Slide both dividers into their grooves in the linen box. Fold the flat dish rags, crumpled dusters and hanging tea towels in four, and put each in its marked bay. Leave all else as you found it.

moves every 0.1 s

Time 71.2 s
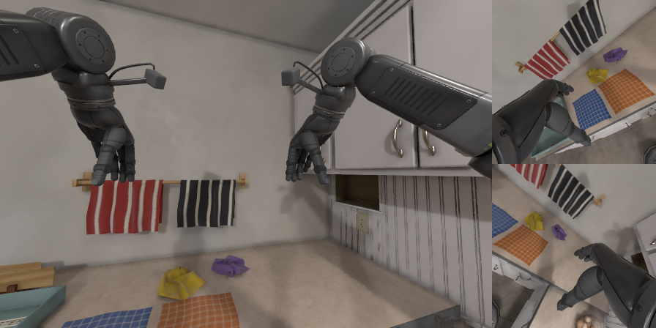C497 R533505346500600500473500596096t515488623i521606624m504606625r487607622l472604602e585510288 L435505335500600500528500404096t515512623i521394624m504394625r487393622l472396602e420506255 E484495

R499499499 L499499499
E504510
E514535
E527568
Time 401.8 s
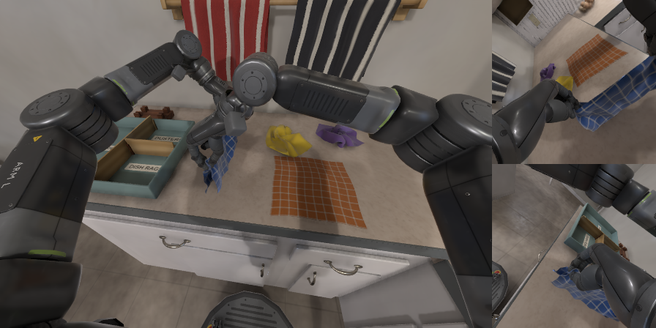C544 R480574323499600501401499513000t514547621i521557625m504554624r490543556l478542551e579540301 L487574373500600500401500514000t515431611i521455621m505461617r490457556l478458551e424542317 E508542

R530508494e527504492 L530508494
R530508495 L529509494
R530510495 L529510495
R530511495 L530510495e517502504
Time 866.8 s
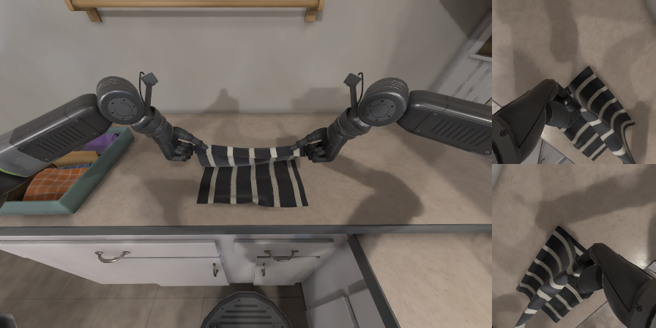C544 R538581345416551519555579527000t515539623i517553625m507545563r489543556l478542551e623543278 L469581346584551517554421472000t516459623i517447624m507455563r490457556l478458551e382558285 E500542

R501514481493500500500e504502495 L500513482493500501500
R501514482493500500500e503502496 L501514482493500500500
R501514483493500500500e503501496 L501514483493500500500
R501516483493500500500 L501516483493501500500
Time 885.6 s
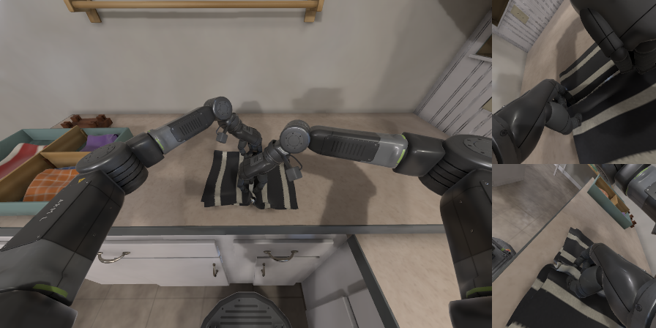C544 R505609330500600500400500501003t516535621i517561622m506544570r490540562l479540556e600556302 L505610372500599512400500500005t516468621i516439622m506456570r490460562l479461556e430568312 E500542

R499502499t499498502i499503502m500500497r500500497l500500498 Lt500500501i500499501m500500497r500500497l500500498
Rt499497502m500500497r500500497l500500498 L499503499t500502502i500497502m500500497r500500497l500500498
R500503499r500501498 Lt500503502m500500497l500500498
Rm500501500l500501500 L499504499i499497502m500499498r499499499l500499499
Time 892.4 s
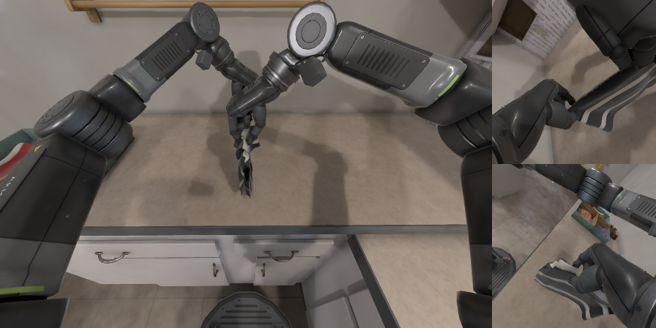C544 R500560330500600500400500499000t516540622i518555624m507545563r490543556l478542551e592533302 L501560372499599516400500499000t516459623i517444624m506455563r490457556l478459551e433542312 E500542

R489473499 L489473498502500501500
R490478499 L490477499
R493483499 L493483499
R496490498 L496490498
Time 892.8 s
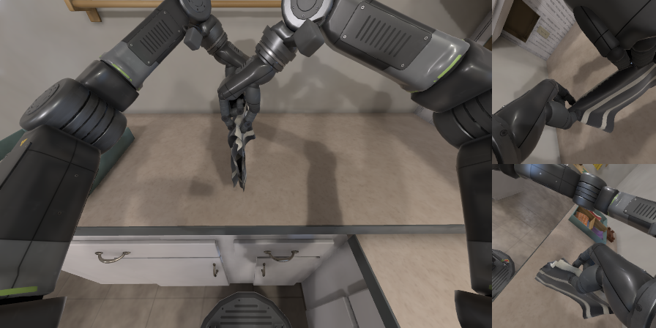C544 R497553330500600500400500499000t516540622i518555624m507545563r490543556l478542551e588529303 L498553372499599517400499499000t516459623i517444624m506455563r490457556l478459551e433537311 E500542

hold
hold
hold
L500499499
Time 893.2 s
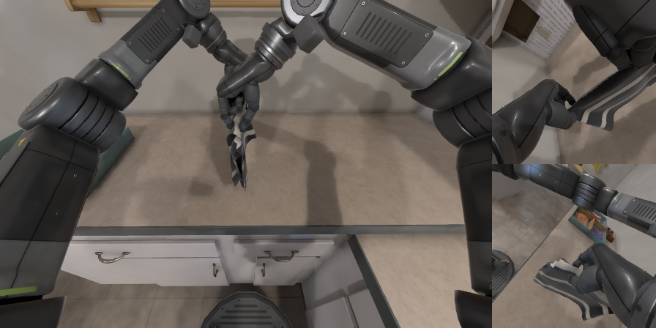C544 R497552330500600500400500499000t516540622i518555624m507545563r490543556l478542551e587529302 L497552372499599517400499499000t516459623i517444624m506455563r490457556l478459551e433537311 E500542

hold
hold
hold
hold
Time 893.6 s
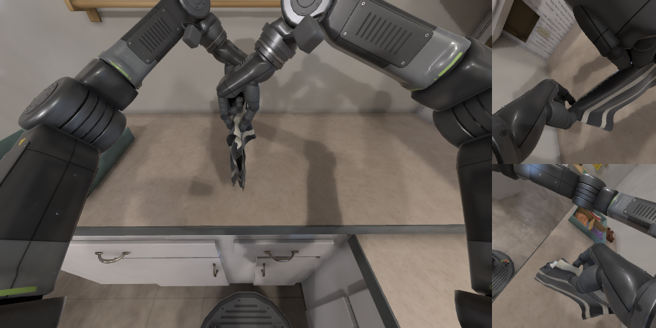C544 R497552330500600500400500499000t516540622i518555624m507545563r490543556l478542551e587529303 L497552372499599517400499499000t516459623i517444624m506455563r490457556l478459551e433537311 E500542

hold
R500499499
Rt501515494i501485493
hold
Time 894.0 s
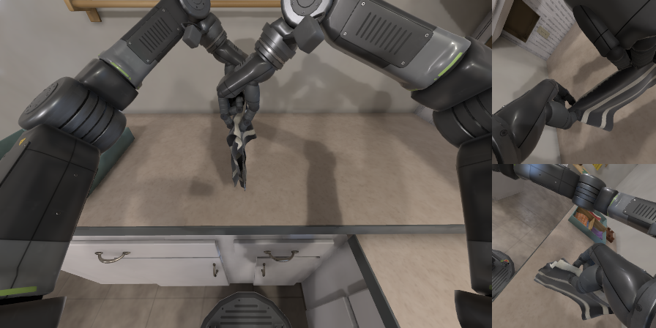C544 R497552330500600500400500499000t515541622i516555624m507545563r490543556l478542551e587529303 L497552372499599517400499499000t516459623i517444624m506455563r490457556l478459551e433537311 E500542

hold
hold
hold
hold
hold
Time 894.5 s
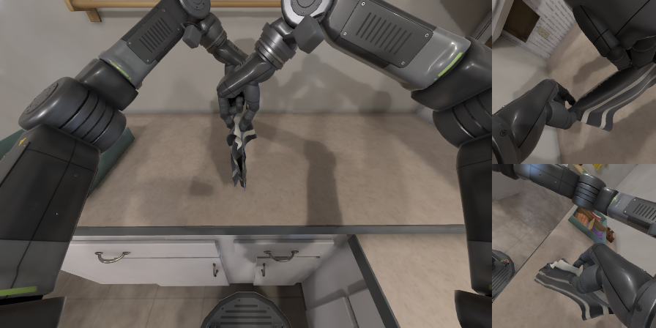C544 R497552330500600500400500499000t515541622i516555624m507545563r490543556l478542551e587529303 L497552372499599517400499499000t516459623i517444624m506455563r490457556l478459551e433537311 E500542

B500503500
B500508500
B500515500
L496499499501500499500 B500521500
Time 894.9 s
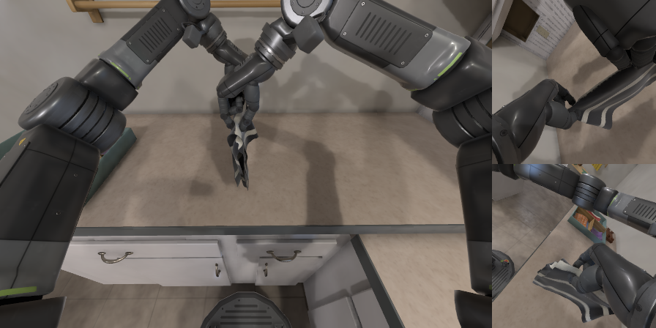C544 R497552330500600500400500499000t515541622i516555624m507545563r490543556l478542551e587529303 L497552372498599517400498499000t516459623i517444624m506455563r490457556l478459551e433537311 E500542

B500528501
B500534501
B499540501
B499544500
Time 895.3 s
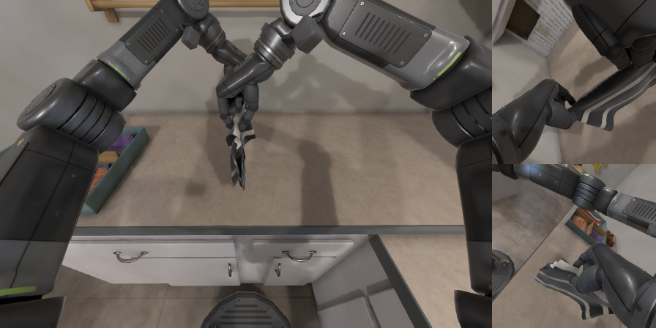C544 R497552330500600500400500499000t515541622i516555624m507545563r490543556l478542551e589529302 L497552372499598518400499499000t516459623i517444624m506455563r490457556l478459551e434537310 E500542

B500549500
B500554501
B500558501
B500561501
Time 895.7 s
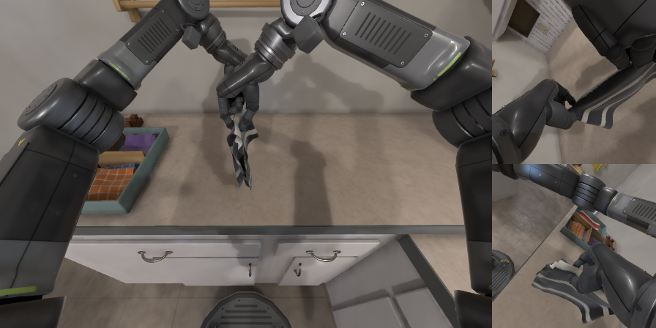C544 R497552330500600500400500499000t515541622i516555624m507545563r490543556l478542551e590529303 L497552372499598518400499499000t516459623i517444624m506455563r490457556l478459551e436537311 E500542

B500564501
L500499498 B499567501
B499568501
B499570501
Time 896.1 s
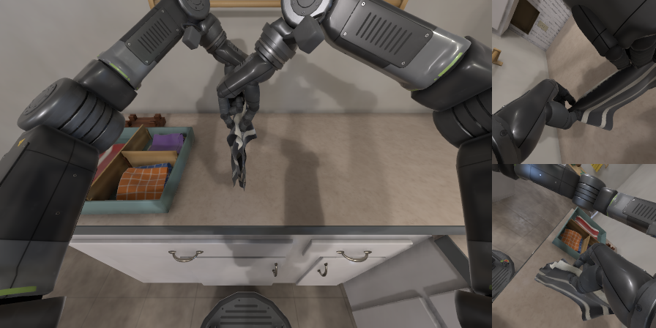C544 R497552330500600500400500499000t515541622i516555624m507545563r490543556l478542551e591529303 L497552372499598518400499499000t516459623i517444624m506455563r490457556l478459551e436537311 E500542

B500570501
B500570501
B499568501
B499568501
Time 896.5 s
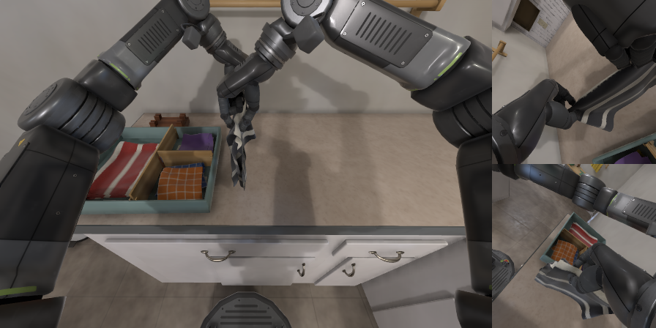C544 R497552330500600500400500499000t515541622i516555624m507545563r490543556l478542551e591529302 L497552372499598517400499499000t516459623i517444624m506455563r490457556l478459551e437537310 E500542

B500566501
B500564501
B499561501
B499557500
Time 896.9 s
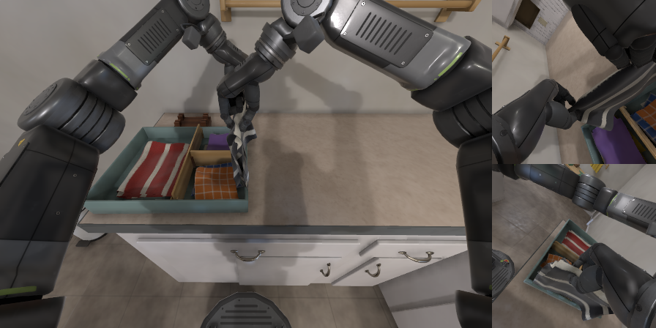C544 R497552330500600500400500499000t515541622i516555624m507545563r490543556l478542551e591529302 L497552372499598518400499499000t516459623i517444624m506455563r490457556l478459551e436537311 E500542

B500553500
B500547501
B500543501
B500538500
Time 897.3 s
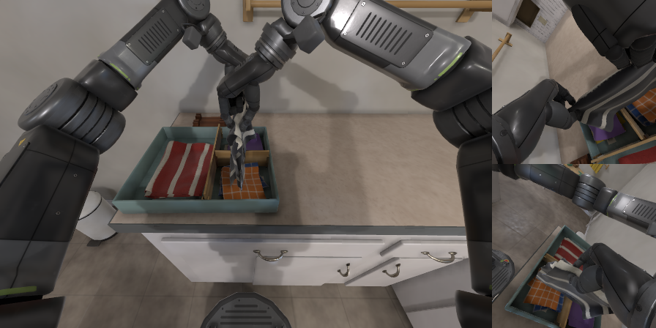C544 R497552330501600500400501499000t515541622i516555624m507545563r490543556l478542551e590529303 L497552372499598518400500499000t516459623i517444624m506455563r490457556l478459551e435537311 E500542

B500532500
B500526501
B500519501
B500513500
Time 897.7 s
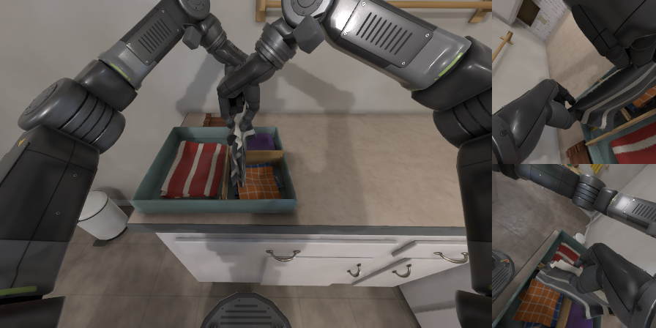C544 R497552330501600500400501499000t515541622i516555624m507545563r490543556l478542551e589529302 L498552372499598518400500499000t516459623i517444624m506455563r490457556l478459551e435537311 E500542

R503499499 B500507500
hold
hold
hold
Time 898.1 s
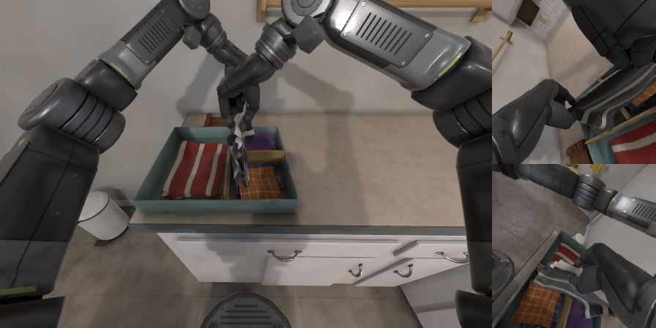C544 R497552330500600500400500499000t515541622i516555624m507545563r490543556l478542551e587529303 L497552372499598518400499499000t516459623i517444624m506455563r490457556l478459551e433537311 E500542

hold
hold
hold
hold
